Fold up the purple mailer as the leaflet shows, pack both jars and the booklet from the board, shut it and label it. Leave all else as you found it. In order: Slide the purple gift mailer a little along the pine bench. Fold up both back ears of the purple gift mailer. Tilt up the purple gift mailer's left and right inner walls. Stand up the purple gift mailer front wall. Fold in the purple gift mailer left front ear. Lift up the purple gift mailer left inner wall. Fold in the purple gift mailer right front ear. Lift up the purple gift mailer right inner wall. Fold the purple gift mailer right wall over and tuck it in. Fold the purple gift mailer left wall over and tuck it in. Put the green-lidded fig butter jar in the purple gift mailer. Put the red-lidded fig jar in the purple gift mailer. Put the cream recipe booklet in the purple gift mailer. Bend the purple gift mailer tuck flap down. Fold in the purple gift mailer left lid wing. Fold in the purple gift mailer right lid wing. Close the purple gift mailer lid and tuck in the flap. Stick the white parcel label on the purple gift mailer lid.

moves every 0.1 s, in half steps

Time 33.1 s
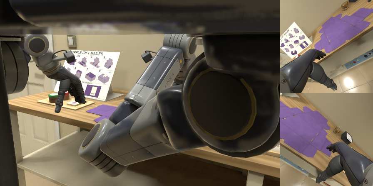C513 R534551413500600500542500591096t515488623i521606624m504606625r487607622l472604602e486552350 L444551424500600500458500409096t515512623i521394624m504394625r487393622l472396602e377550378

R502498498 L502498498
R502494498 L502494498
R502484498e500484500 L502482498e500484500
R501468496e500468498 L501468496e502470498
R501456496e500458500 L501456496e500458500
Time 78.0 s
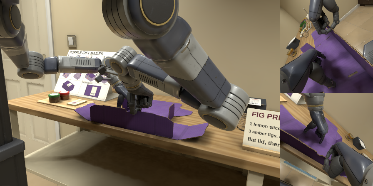C513 R500564436500600500545500589000t518540605i519555605m506544566r490542559l479541553e551535371 L490577468501600500411501545062t515506624i514403626m506455563r490457556l478458551e396523458

R502518500t502511494m500500499r500501499 L492488500
R500516500498500500500i502490496r500500499 L488446503e486474511
L489412505t500496500i500503500e484458518
Rt501512495i501489495m500500499r500500499l500501499 L482406500t500513498i500486497m500501508r500502507l501502506e481458517
R499514494 L461428493e464472504
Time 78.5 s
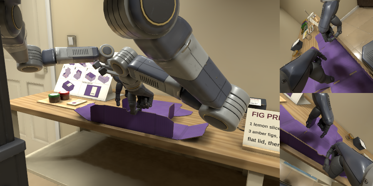C513 R500565436500600501545499589000t517540603i519555606m506544564r490542557l478541552e551535370 L487561469500600500411500545048t515496626i515410627m506456565r490458558l478459553e392516461

Ri502488494m500501499r500501499 L440452487t500512498i500489498e444488490
L420474484m500500505r500500502e429500476
L407488481t500504500i500497500r500500502l500500502e419508461
L402494478t500503500e419510453
L402496478i500499500r500500502e422508446
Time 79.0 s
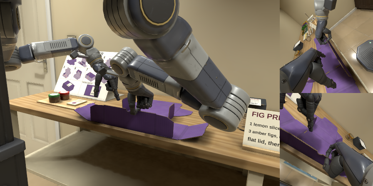C513 R500565436500600501545499589000t518541603i521555606m506545563r490543557l478542551e551535370 L468554465500600500411500545067t515509624i515397625m506457574r490459564l478460558e372516453

L402496478t500502499i500498499e425506442
L407496479t500502499i500496498l501501501e430504438
L420506482i500497499r500501501
L435520484
L461542491t500501500
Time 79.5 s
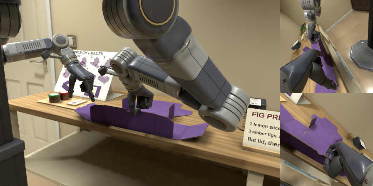C513 R500565436500600501546499589000t518541603i521555606m506545563r490543557l478542551e551535370 L441555459500600500411500545071t515512623i515394624m506457574r490460566l479461560e355518436

L486556495
L498540500
L500514500
hold
hold
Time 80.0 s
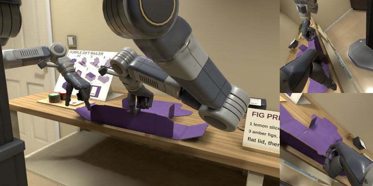C513 R500565436500600501546499589000t518541603i521555606m506545563r490543557l478542551e551535370 L439563459500600500411500545072t515512623i515394624m506457574r490460566l479461560e355522432

L503514503
L507526511500498500500e505504503
L514518532
L521506553
L535500553
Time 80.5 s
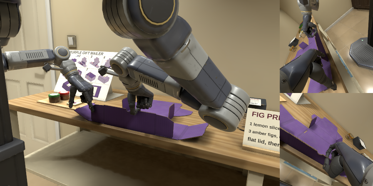C513 R500565436500600501546499589000t518541603i521555606m506545563r490543557l478542551e551535370 L442567465500600499410500544072t515512623i516394624m506457574r490460566l479461560e358522437

L547500544
L558500528e542492546
L565498514502498500500e540492540
L565498495i498499499e538498530
L562500477e532502521
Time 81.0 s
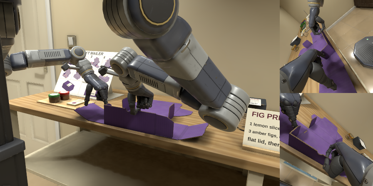C513 R500565436500600501546499589000t518542603i521555606m506545563r490543557l478542551e551535370 L457567472500600500410500544071t515512623i516396624m506457574r490460566l479461560e370521448

L554500461i499497499
L543500449
Rt502511496i500488493m500500499 L527500438i500497499
L512498438
L503498460
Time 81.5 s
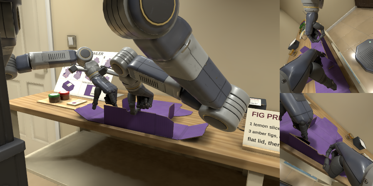C513 R500565436500600501546500589000t518541603i521555605m506545563r490543557l478542551e551535370 L467567458500600500410500544072t515512623i514395624m506457574r490460566l479461560e373523449

hold
L501500498i501497499
hold
L502494500i502496499
L501456504e500476516
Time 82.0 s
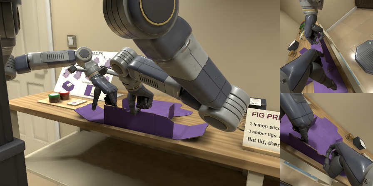C513 R500565436500600501546499589000t518541603i521555605m506545562r490543557l478542551e551535370 L468566457500600500410500544072t515512623i515394624m506457574r490460566l479461560e373523449

L499420513500500498500t500497501i501501501e500460527
L480430538496500491500t500493502i500508503m500500499r500500499
L457458563492500481500t500485503i500516504m500500497r500500497l500500498
L441476582488500476500t500474503i500527504l501500497
L436488585486500475500t500499500i500502500m500500501r500500501l500500501e483510479
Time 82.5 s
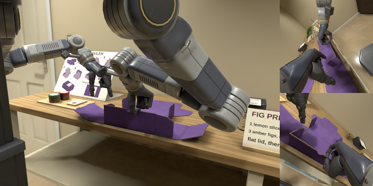C513 R500565436500600501546499589000t518541603i521555605m506545562r490543557l478542551e551535370 L460551469512599494411514543047t515496626i515411628m506457572r490460564l479461558e369520448

L438496584486500475500t500497500i500503500m500500501r500499500l500499500e493506489
L444506577488500476500t500510498i500490498m500500502r500500502l500500502e503508497
L460532557492500483500t500497500i500502500m500500499r500500499l500500499e512514499
L477558534496500491500t500506498i500494498m500500501r500500501l500500501e516518498
L491582514t500497500i500503500m500500501e518524496
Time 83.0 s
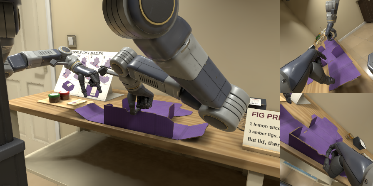C513 R500565436500600501546499589000t518541603i521555605m506545562r490543557l478542551e551535370 L448555486530594485415534541049t515497626i515409627m506457573r490460565l478461558e370524446

L504590499t500505499i500495499e519528492
L525558486r500500501
L544512477
L546472477
L540446478t500490502
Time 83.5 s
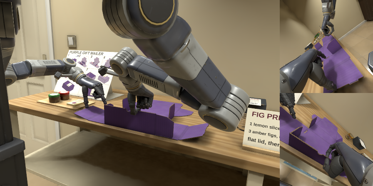C513 R500565436500600500546499589000t518541603i521555605m506545562r490543557l478542551e551535370 L453569485530594485415534541068t514513622i515404626m506457574r490460566l478461560e373528445

Rt502511495i500489494 L542438476t501485503
L547440475t501482503e504484518
L555448471t501480503e508484519
L557458470t501481502
L559462470t501485501
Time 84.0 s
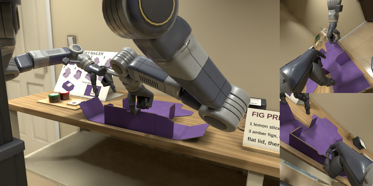C513 R500565436500600501546499589000t517542603i521555605m506545562r490543557l478542551e551535369 L464553479529595486415533541056t515501624i515404626m506457574r490460566l478461560e374524449

L557462470t500501500
L557468470499500494500t500508500
L558474468499500494500e524496515
L560484467496500493500t500505500e527500512
L561492469496500491500e530508507
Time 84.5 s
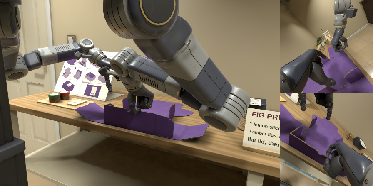C513 R500565436500600501546500589000t518541603i521555605m506545562r490543557l478542551e551535370 L482545470533593484417537541056t515502625i515404626m506457574r490460566l478461560e381523453

L549486474e527502510
L537474481503500503500
L525466486508500517500
L515466486513500528500t500498500i500501500
L510484481516500533500t500495501i500506501r500500499
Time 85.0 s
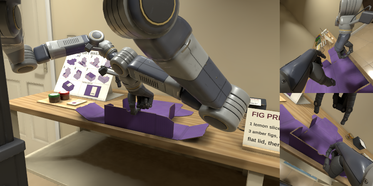C513 R500565436500600501546500589000t517541603i521555605m506545562r490543557l478542551e551535370 L491538465524596488414527542057t515502625i515404626m506457574r490460566l478461560e388515460

L509506477518500533500t500499500i500502500r500500499
L508520473518500533500t500497500i500504500e533446527
L509520475515500529500t500488501i500512501m500500497r500500498l501500498e534448523
L505512485508500519500t500499500i500501500m500499500r500500501l501500500e526470513
Lt500504499i500494499m500500501
